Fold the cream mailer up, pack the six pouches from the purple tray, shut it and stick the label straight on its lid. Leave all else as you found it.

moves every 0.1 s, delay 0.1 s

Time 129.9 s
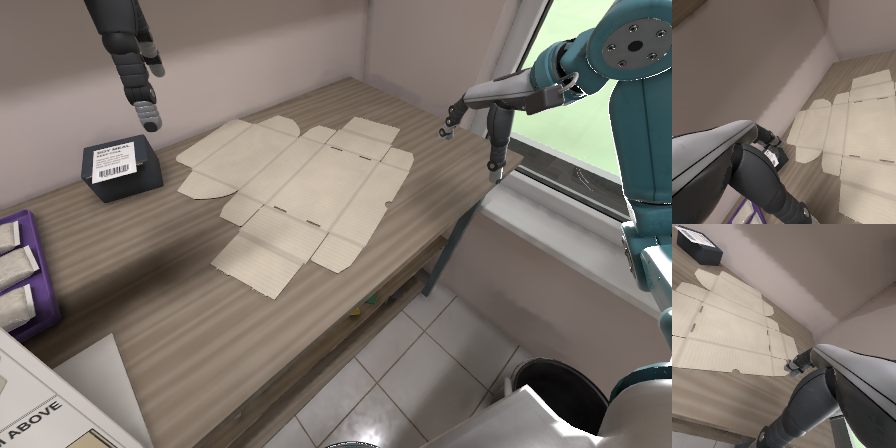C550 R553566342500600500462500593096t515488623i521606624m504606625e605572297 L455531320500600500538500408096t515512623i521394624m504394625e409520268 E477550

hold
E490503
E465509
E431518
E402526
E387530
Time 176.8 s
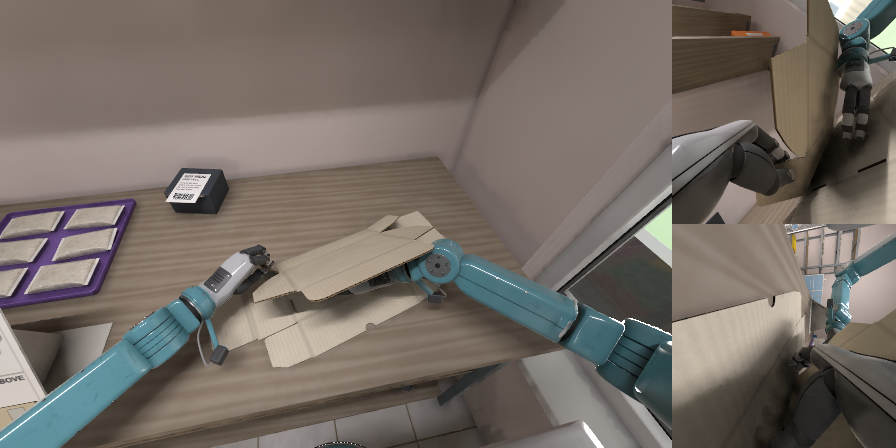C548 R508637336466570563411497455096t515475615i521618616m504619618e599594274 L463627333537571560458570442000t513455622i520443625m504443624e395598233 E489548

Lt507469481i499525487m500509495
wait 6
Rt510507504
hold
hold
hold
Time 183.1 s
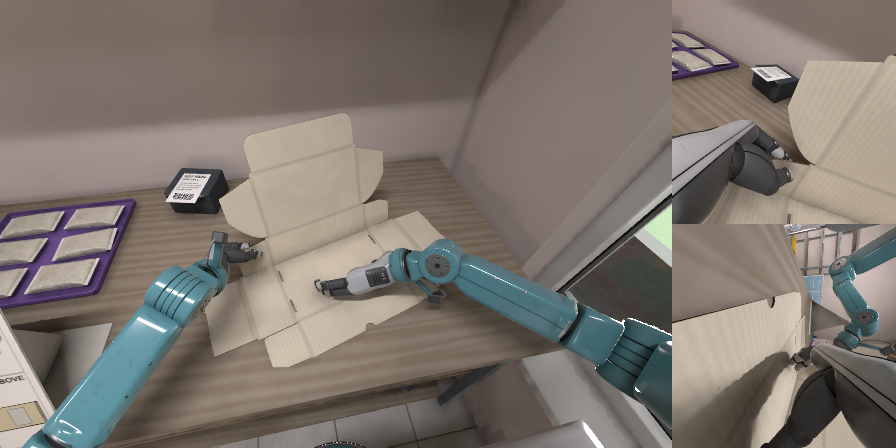C548 R508637336465570563411497454096t515475616i521618617m504619618e599594274 L458625343568554550572468438000t513454622i520444625m504440625e412606240 E489548

Rt510508503 L498506503500510496500
Rt511508503i502500500 L499505501500504498500
hold
hold
R502495486497499501500t507506503i501496502m500498502
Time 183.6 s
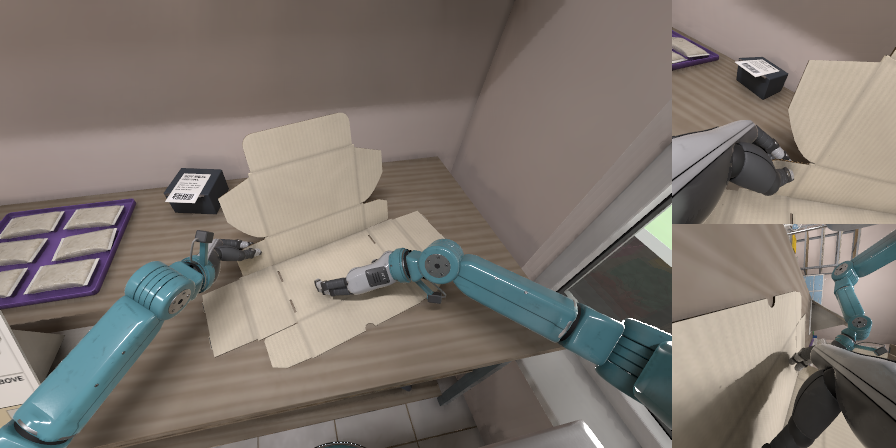C548 R508637336465570563411497455096t515475616i521619617m504619618e599594274 L457625344575551542562465430000t513454622i520444625m504441625e405602241 E489548

R507483473496499501500t502509505i500491506m500492505
R512481461t498510506i499488507m500487507 L501504499
R516487454497500501500i499487506m500487505 L502503499499500500500
R518492450497500500500i500486504m500488503
R518495451497500500500t499508502i500489502m500489501
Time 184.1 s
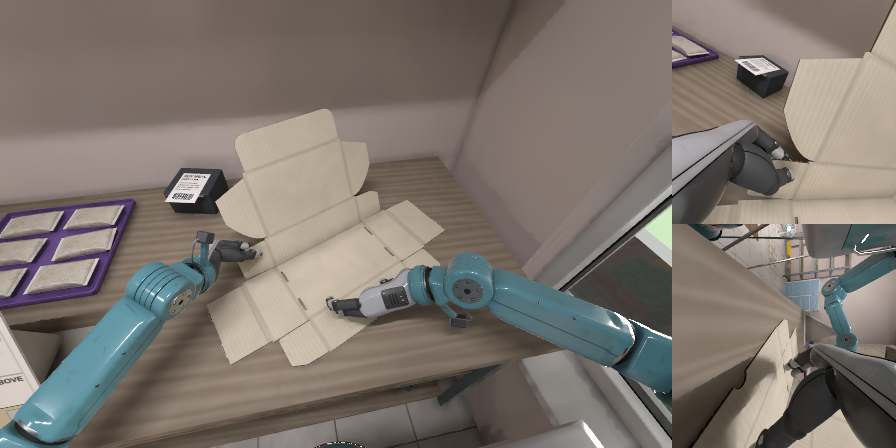C548 R512631320465572559411495454096t516486622i521607624m504607624e609590267 L457626343575551541562465430000t513454622i520444625m504442625e405602240 E489548

R518505453t500512501i500491500m500488500
R517515459t500509501i500490500m500488500
R511513475t500508500i500489500m500488500
R504505491t500510500i500488500m500488500
Rt500512500i500488500m500488500
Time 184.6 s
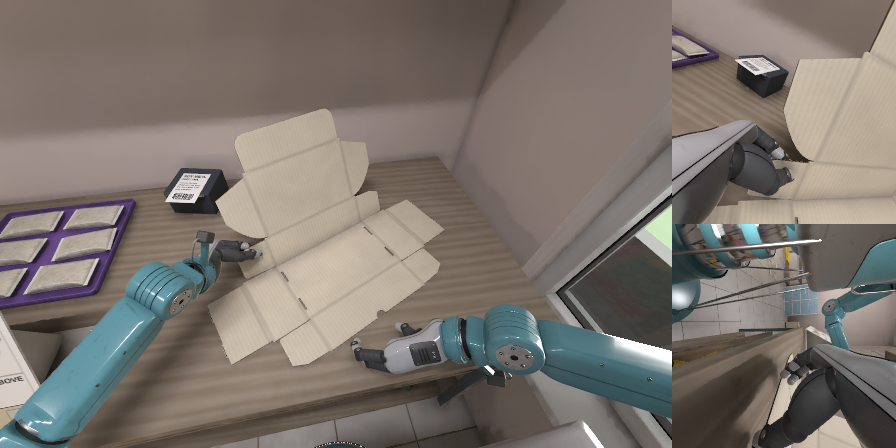C548 R521634298465574558411493455075t515499624i521589625m504588625e621581254 L457626343575551541562465430000t513454622i520444625m504442625e405602241 E489548

Rt500512500i500490500m500490500
Rt500511500i500495500m500495500 L500501500
Rt500501500i500499500m500499500
Rt501516498i500488498m500494499
Rt500501500i500498500m500499500
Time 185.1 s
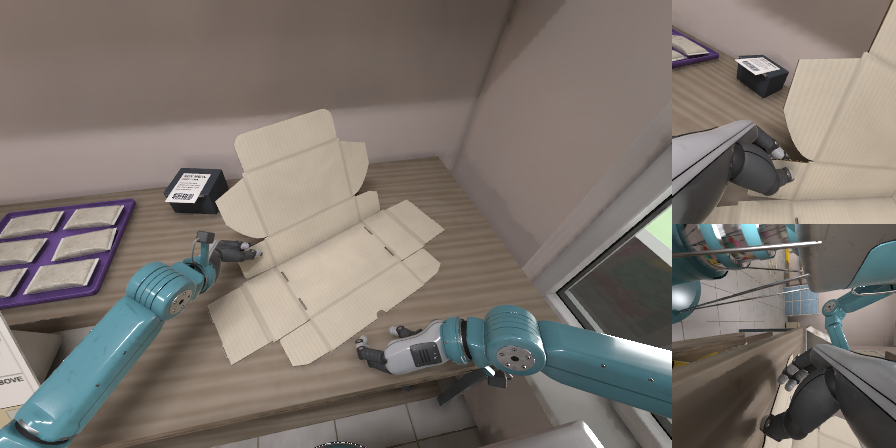C548 R521634298465574558411494454047t515514624i521576625m504576625e621581254 L457626343575551541562465430000t513454622i520444625m504442625e405602240 E489548

Rt500503500i500501500
R500501501 L500499501499500500500
R504502506499497500500 L502488503495500501500
R508503511499495500500 L503475505491500502500
R510503515500494500500 L504468507490499503500e498485530
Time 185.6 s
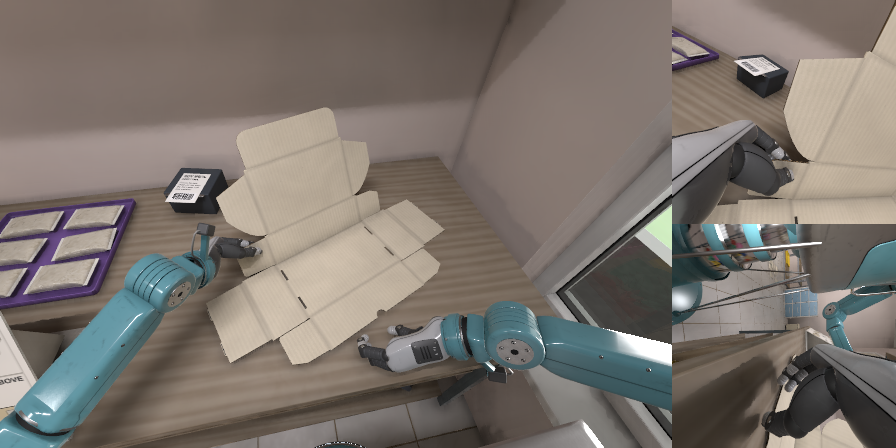C548 R522634300463574556413493452041t515519624i521574625m504575625e621580256 L457623344575554539563462432000t513454622i520444625m504442625e405602242 E489548

R509503515500494500500 L503469506490499503500t508470483m501514492
R509503515499494500500 L502481504493500501500
R508503513499495500500
R505502508500497501500
hold
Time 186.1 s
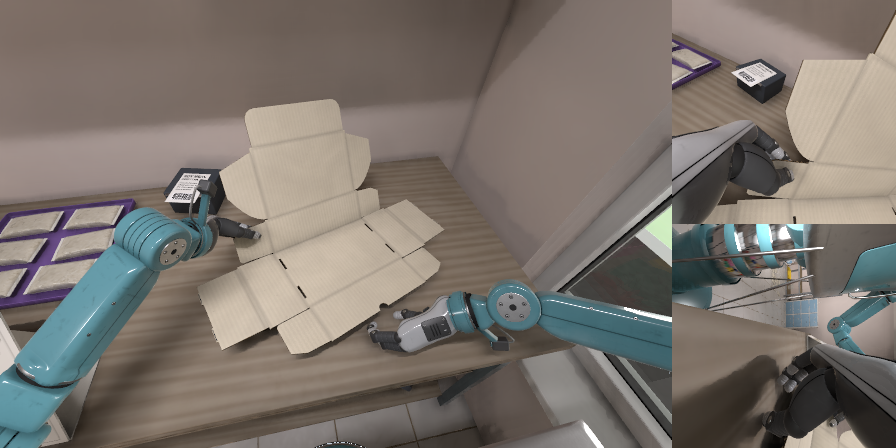C548 R526636307458574552418493443040t515519624i521575625m504575625e622575262 L459613346573561532564456438000t513454622i520444625m503442625e405596254 E489548

hold
R500501500
R499501501
R496501506
R492501511i500499500
R490501514
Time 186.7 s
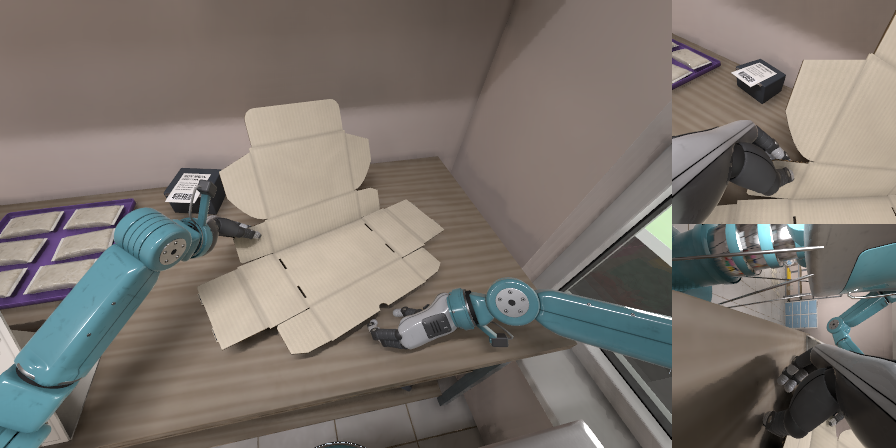C548 R526636308457574552418492443040t515519624i521575625m504575625e621576263 L458613346573560532564456438000t513454622i520444625m503442625e405596254 E489548

R490501513 L499502500
R494501508t502499501 L498512498504500498500
R498501503 L497523496507500497500
L496529495508501496500
L496528495508501496500
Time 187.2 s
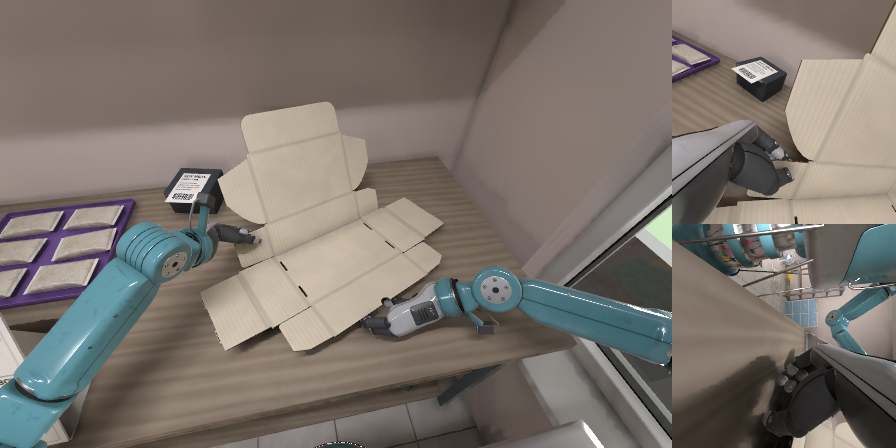C548 R523636313457574552418492443040t514519625i521574625m504575625e618580266 L458618345574557535563458435000t513454622i520444625m503442624e405599249 E489548

Ri500501500 L497518497505500498500
L499507499
hold
Rt503499500
R500501501500499500500
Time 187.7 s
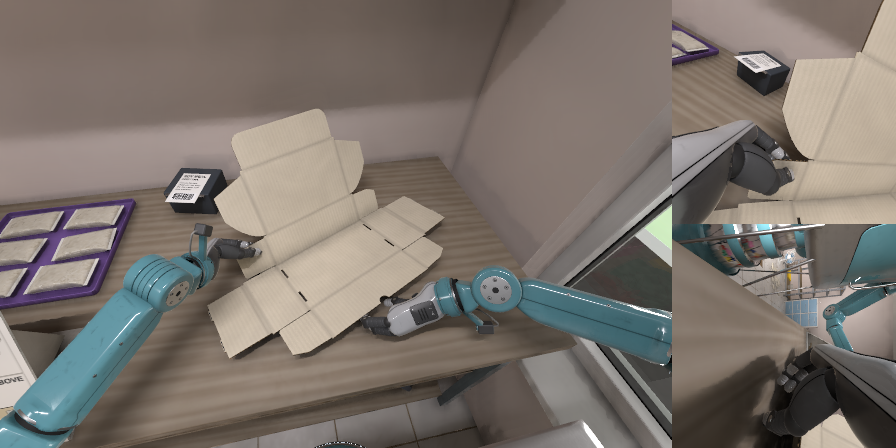C548 R523636313457574552418493443040t514520625i521575625m504575625e618580266 L457625344576552539562460432000t513454622i520444625m503442624e405601242 E489548

R501502506500498500500
R502502510501497501500t503498500
R502502508
R500502504500499501500i500499500
Lt506471483
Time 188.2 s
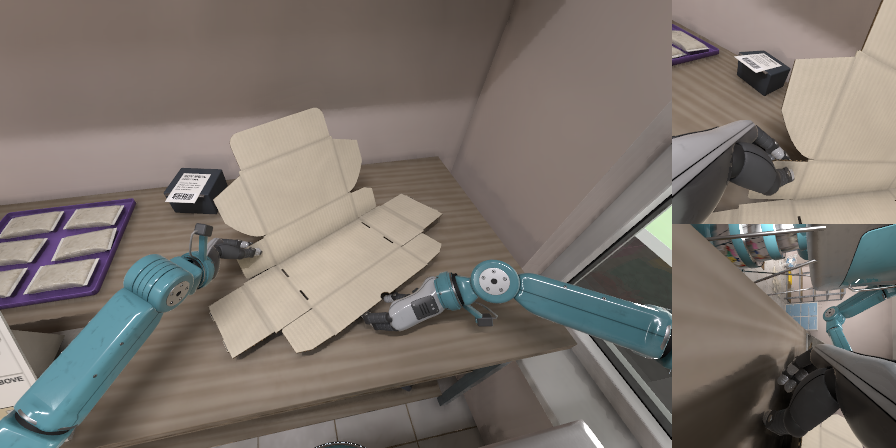C548 R523636315455573551420493440039t515521624i521575625m504575625e617580266 L457625344576552539562460432000t513454622i520444625m503442624e405602242 E489548

Rt503497500
Rt503497500 Lt505477489i500519492m501510495
Rt503496500m499499500 Lt502492497i500506498m500504498
Lt500501500i500499500m500499500
Lt500501500m500499500
Lt500502500i500499500m500498500
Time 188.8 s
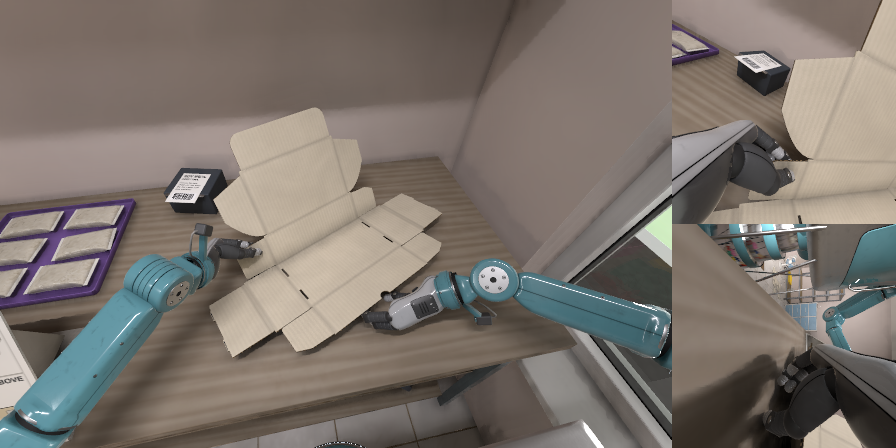C548 R523636316455573551420493440039t515520624i521574625m504574625e617581267 L457625344576552539562460432000t513455623i520442626m503442625e405602242 E489548

Rt503496501i500501500m501500500 Lt500502500i500499500m500498500
Lt500508500i500495499m500494500
Lt501516501i500489499m500489500
Rm500501500 Lt501517501i501488499m500488500
Lt501513501i501492500m501493500
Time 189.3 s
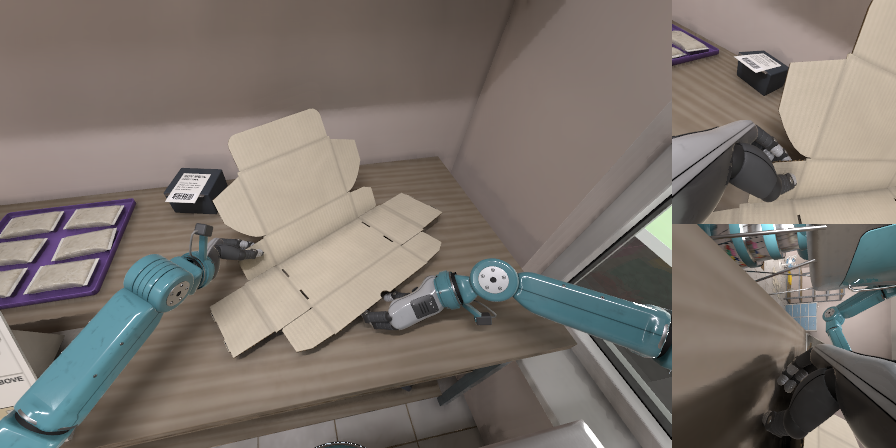C548 R523636316455573551420493440040t515519624i521575625m504574625e617581267 L457625344576552539562460432014t513464623i520436625m503434625e405602242 E489548

Rt503497501 Lt501507501m501499501
Li500500501
L498499499m500501500
L490493495i500501500
Rt503496501 L482487491
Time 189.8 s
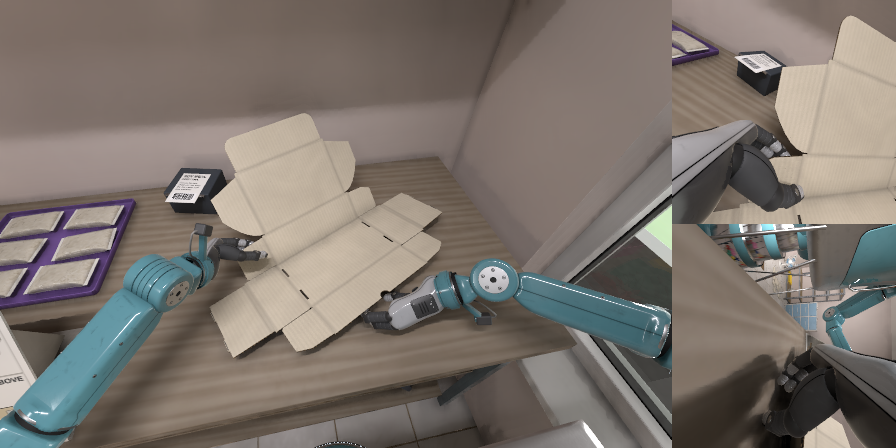C548 R523636316455573551420493440040t515519624i521575625m504575625e617581267 L456625344576552539562460432034t515477624i521428626m504429626e404601242 E489548

L477484488500502501500
L478485487499505503500e473483493
L484489489497509507500e475480501
R501502501 L491493492496512510500
L496495494495514511500
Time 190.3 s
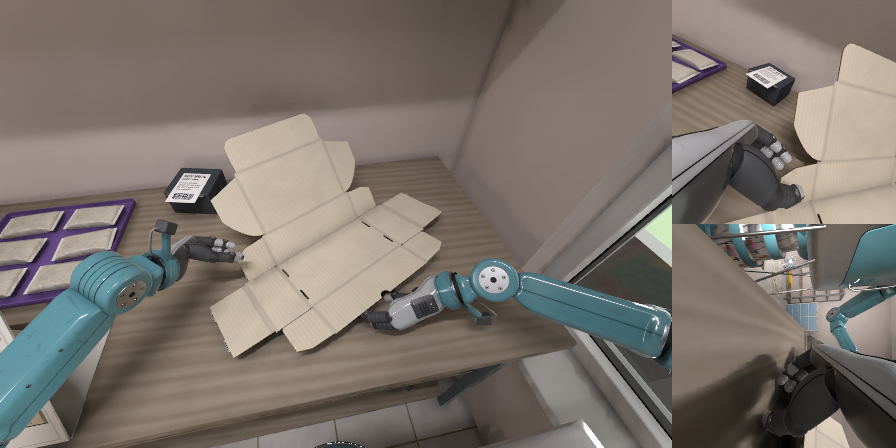C548 R523636316455573551420493440041t515519625i521575625m504575625e617581267 L446618338576556533559462428033t515477625i521429625m504429625e393594239 E489548

L498496494495515511500
L498496494496515511500
L498496494496514511500
L500497492496515511500
L501497491497516510500
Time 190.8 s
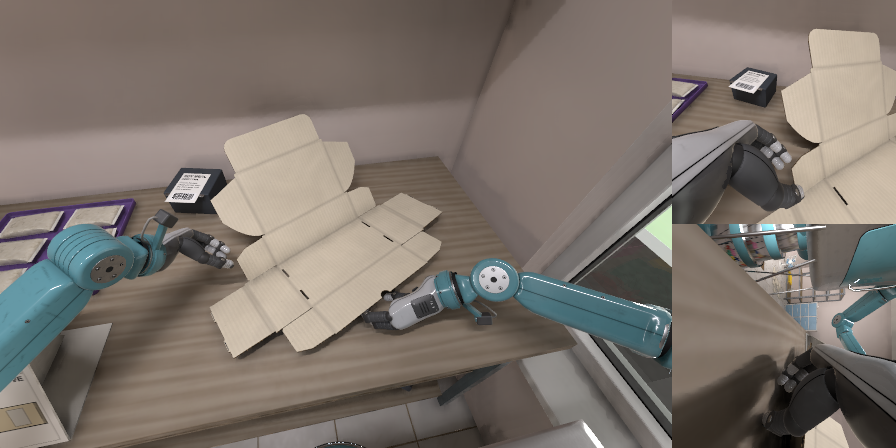C548 R523636316455573551420493440041t515519625i521575625m504575625e617581267 L444616333568573509546467417033t515477625i521429625m504429625e388586245 E489548

Rt503496500 L501497490498516509500
L502498489499516509500
L504498488500516509500
Rt504497500 L505498487500517508500
L505498486500517508500
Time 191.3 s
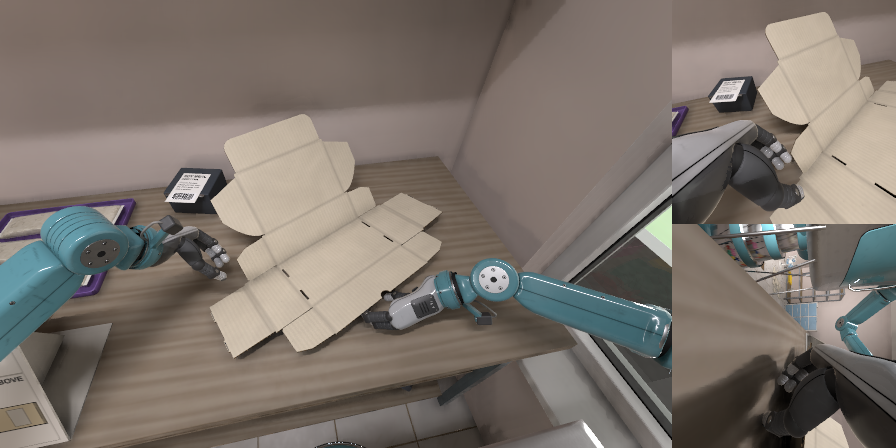C548 R523636316455573551420493440041t515519624i521575625m504575625e617581267 L445615326553584489525472407033t515477625i521429625m504429625e386582248 E489548

L506498485501517507500
L507499484501517506500
L507499485502517506500
L509499487502518506500
L511500489502518506500
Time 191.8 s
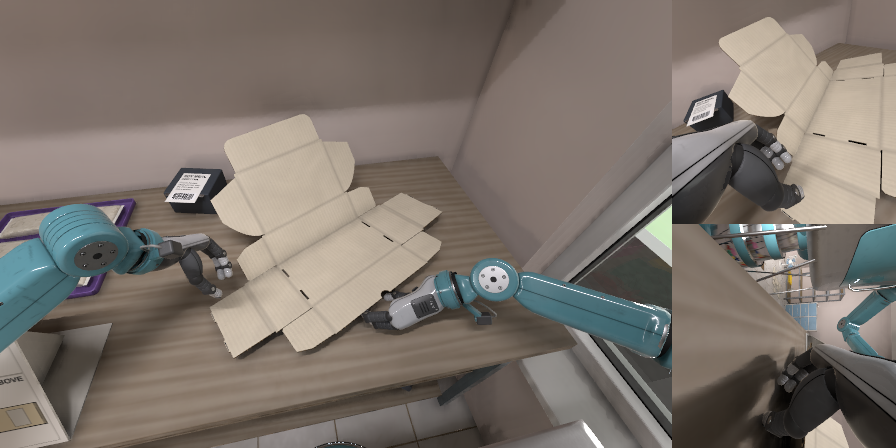C548 R523636316455573551420493440041t515519624i521575625m504575625e617581267 L447615318535591477498476403033t515477625i521429625m504429625e384579249 E489548

L513500493503517506500
L514501497504517505500
L518502503505517504500
L522503510507517503500
L525504517508516503500
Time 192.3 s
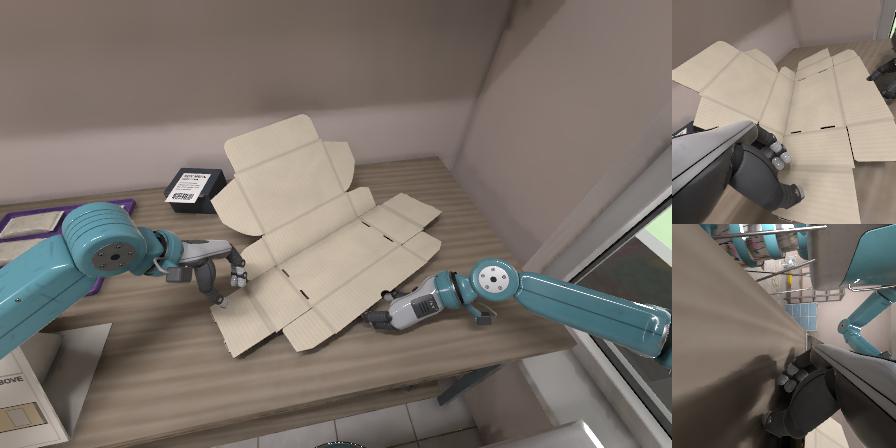C548 R523636316455573551420493440041t515519624i521575625m504575625e617581267 L454615314518595474469481407033t515477625i521429625m504429625e387579254 E489548

L527506521508516502500e519502522
L529506523509516502500
L529506524509516502500
L528506524509516501500
Rt504498501 L528506524510516501500
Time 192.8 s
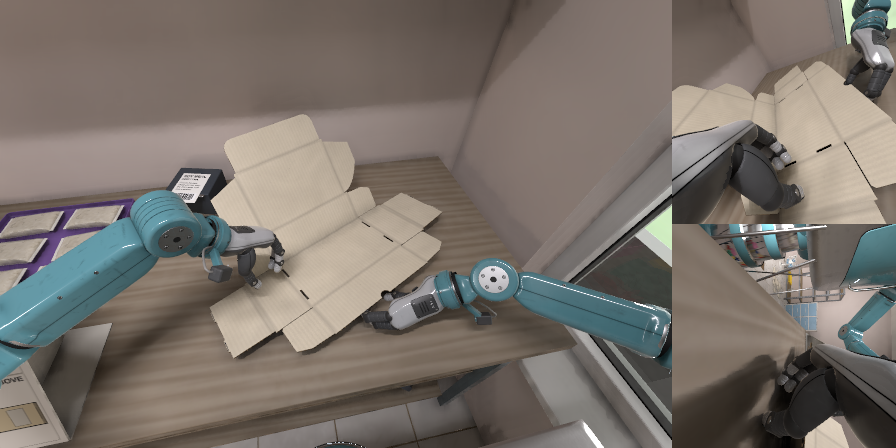C548 R523636316455573551420493440041t515519624i521575625m504575625e617581267 L468618326507599485442492419033t515477625i521429625m504429625e398580265 E489548

L530507523510516502500
L532509524509515502500
L535517524506511501500
L535522522504506500500
L523515513
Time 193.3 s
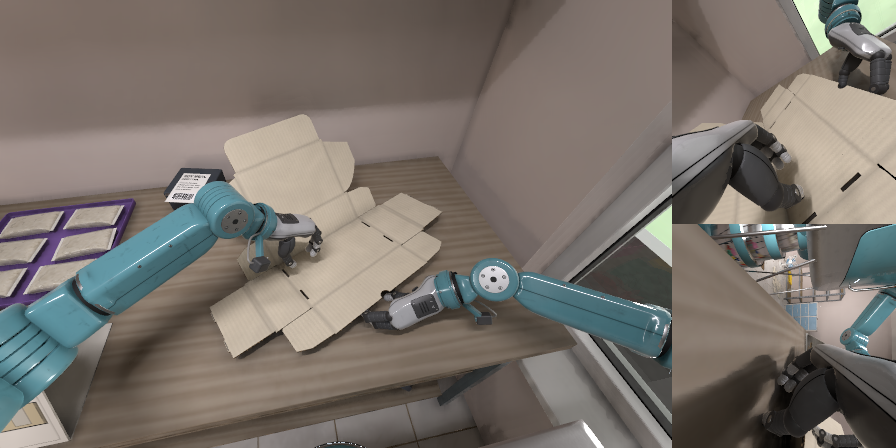C548 R523636316455573551420493440041t515519625i521575625m504575625e617581267 L485624339502600499422501437033t515477625i521429625m504429625e413581275 E489548

L508505505
Rt505497500
hold
L500501500t500503500i500497500m500497500
L499505500t500508500i500492500m500492500
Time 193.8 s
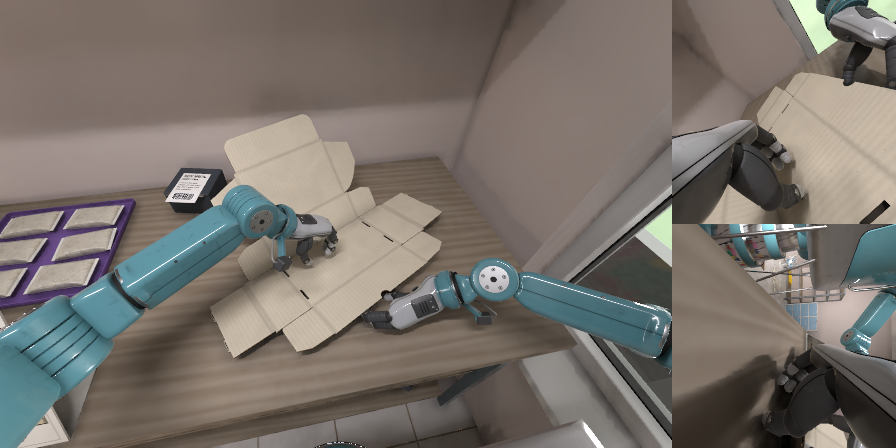C548 R523636316455573551420493440041t515519624i521575625m504575625e617581267 L491628342502600501421503439033t515477625i521429625m504429625e420582277 E489548

L498510500500500501500t500514500i500487500m500487500
L498513499t500517500i500484500m500484500
L499512499t500518500i500483500m500483500
L499508500t500518500i500482500m500482500
Lt501519498i500484499m500483500
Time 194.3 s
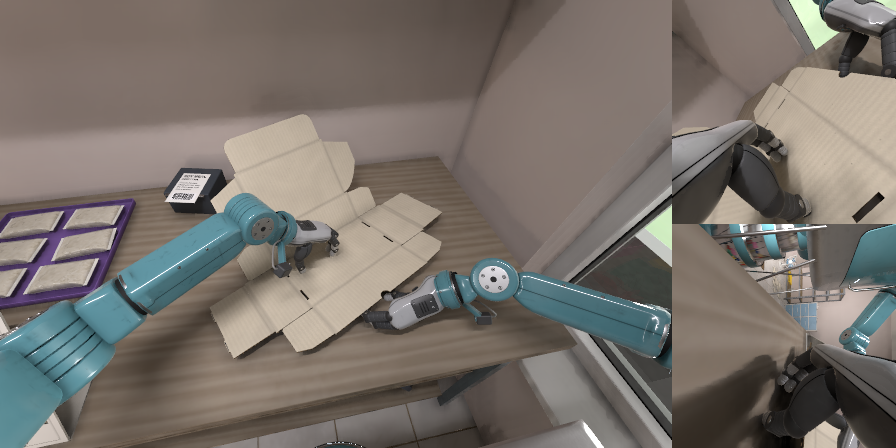C548 R523636316455573551420493440041t515519624i521575625m504575625e617581267 L490632342502600501421502439070t514495625i521410626m504410625e420583276 E489548

L500507499t502517496m500489500
L500510500t502512496
Rm500499500 L500512500t502507497
L499514499t504504498i500497499
Ri500499500m499500500 L499516499
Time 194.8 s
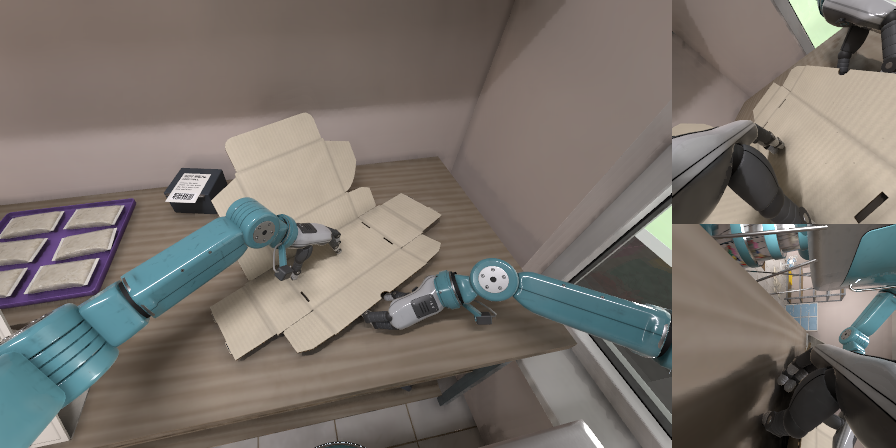C548 R523636316455573552420493440041t515519624i521575625m505574625e617581267 L490634343502600502421503439096t515517621i521396625m504395625e421584276 E489548

L498518499t502500500i501497499m500497500
L498517498t501498501i500499500
Lt501497501m499496501
Ri501500500m498501500 Lt501497501i500501500m498496501
Rt505499501 Lt501496501
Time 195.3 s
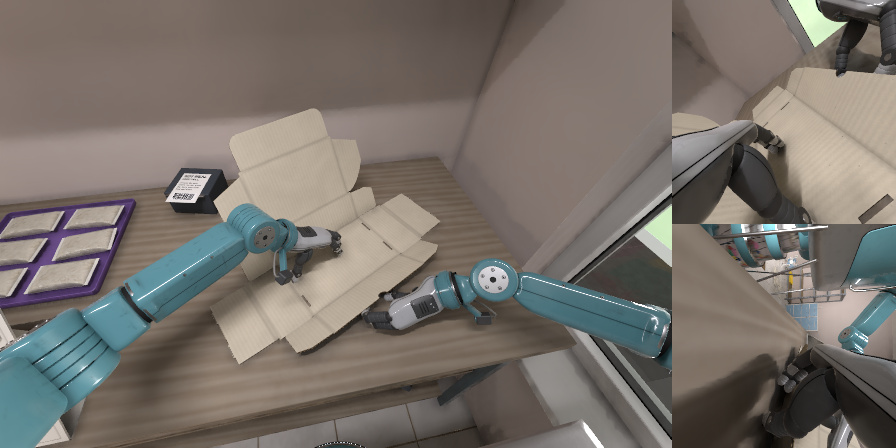C548 R523636316455573552420493440040t515519624i520574625m505574625e617581267 L491636343503600503421505439096t516517621i521394624m505395625e421585275 E489548

Lt501495502m498495501
Lt503495502
Rm499502500 Lt501494502
Ri501499501 Lt502493502
Rt505499500 L499512500t504492502m498495500
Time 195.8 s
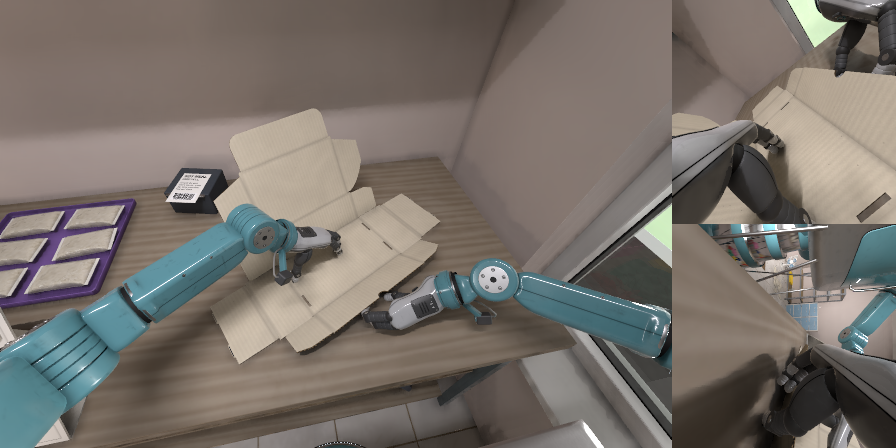C548 R523636316455573552420493440040t515519625i521575625m504574625e617581267 L490636343503600503421505439096t516516621i521395624m504394625e421585276 E489548

Lt505492502
Ri501500500 Lt505492502
R500502501 Lt504491502
Lt502491502
Rt505500500
Lt502492501m498498501
Lt502493501
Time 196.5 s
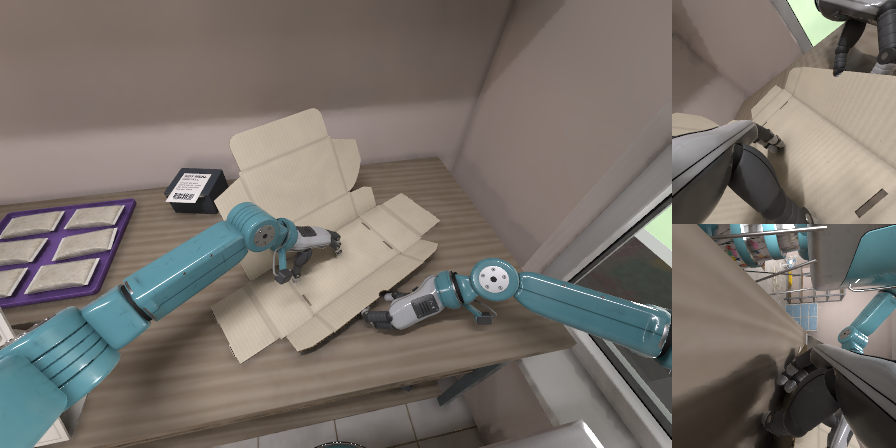C548 R523636316455573551420493440040t515519625i521574626m504574625e617581267 L490636343502600502421503439096t517514622i521395624m504392625e421585276 E489548

Rm499503501 Lt502494500m498499501
Rt504500499i500500499 Lt502495501
hold
Rm500502500
Rt504500500 Lm498498500
Rt501502500i500499500m500499499 Lt501494501
Rt501508500i500495500m500497499 Lt501494501
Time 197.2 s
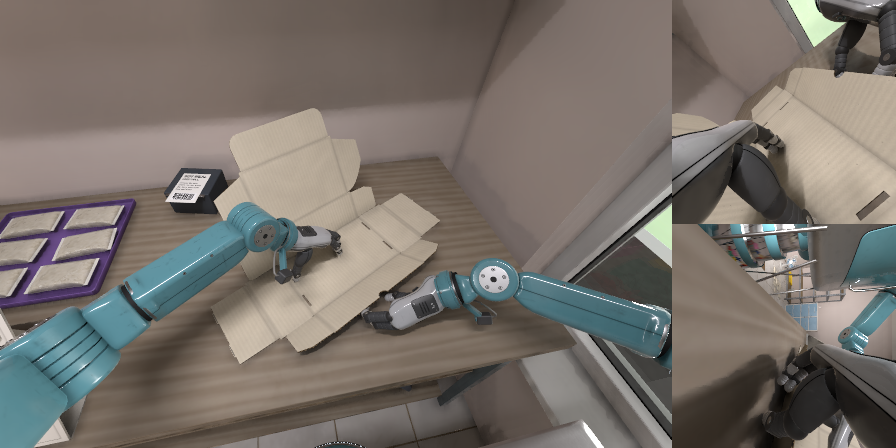C548 R523636316455573551420493440041t515519624i521574625m504575626e617581267 L490636343502600503421504439096t517513622i521395624m504394625e421585276 E489548

Rt501514498i500492499m500495499
Rt501514498i500491499
Rt500506499i500495499m500499500
Rt499489502i501506501m499505501 Lt501494501
Ri501508501m499506501
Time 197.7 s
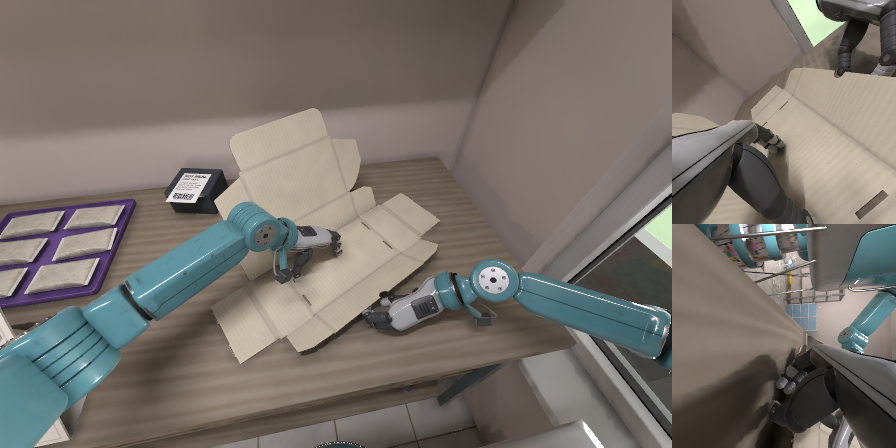C548 R523636316455573551420492440022t516532622i521568624m505570624e617581267 L490636343502600502421503439096t517513622i521395624m504393625e421585276 E489548

Ri501509502m499506501 Lt500494501
Ri501508501 Lm499499501
Ri501507501m499503500
Rm498502500 Lm499500501
hold
